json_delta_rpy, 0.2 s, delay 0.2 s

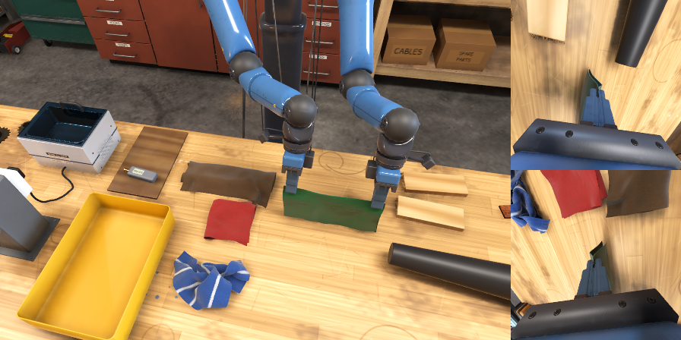R 612 105 1013, 29 -3 -96, -95 9 -29, 2. L 632 326 1014, 29 -2 -96, 95 -9 29, 2. Camera 1181 131 1799, -61 -13 -78, -16 99 -4

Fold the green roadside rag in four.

{"right": {"position": {"x": -8.0, "y": 1.1, "z": -7.7}, "rotation": {"roll": 0.1, "pitch": 0.4, "yaw": 0.0}, "grip": 0.00}, "left": {"position": {"x": -8.4, "y": 0.5, "z": -7.6}, "rotation": {"roll": 0.0, "pitch": 0.2, "yaw": 0.0}, "grip": 0.00}}
